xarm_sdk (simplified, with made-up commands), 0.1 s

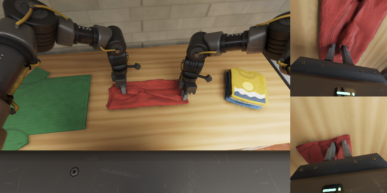R 476 -204 21, -18 -2 -98, -98 -10 18, 22. L 513 113 26, -17 -2 -98, -98 -10 18, 23. Base. Head 0 60. Camera 116 -1 645, 50 0 -87, 0 -100 0
right.set_servo_cartesian([476.4, -203.8, 21.0, 169.8, -0.2, -84.4])
right.set_gripper_position(173)
left.set_servo_cartesian([513.1, 112.8, 26.3, 169.9, -0.1, -84.4])
left.set_gripper_position(176)
base.move(0.0, 0.0, 0.0)
head.move(0.0, 60.3)

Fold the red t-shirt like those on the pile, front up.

right.set_servo_cartesian([480.4, -203.9, 21.0, 171.5, 0.0, -84.4])
right.set_gripper_position(204)
left.set_servo_cartesian([516.9, 113.3, 26.6, 171.4, -0.2, -84.4])
left.set_gripper_position(196)
head.move(-0.2, 60.2)
